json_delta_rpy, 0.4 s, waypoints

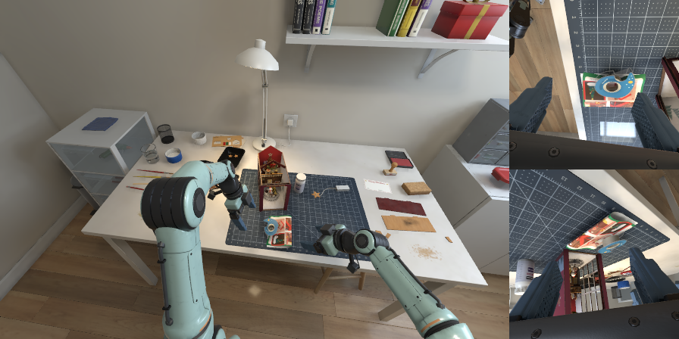R 398 242 130, -6 67 -74, -100 -9 -1, 79. L 259 445 144, 19 -28 -94, 83 56 0, 94. Camera 6 66 820, 44 58 -69, 80 -61 0

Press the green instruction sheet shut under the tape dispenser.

{"right": {"position": {"x": -1.4, "y": 63.5, "z": -37.3}, "rotation": {"roll": 0.0, "pitch": 0.0, "yaw": 0.5}, "grip": 0.21}, "left": {"position": {"x": 48.2, "y": -18.8, "z": -40.9}, "rotation": {"roll": -3.2, "pitch": -1.8, "yaw": 1.7}}}
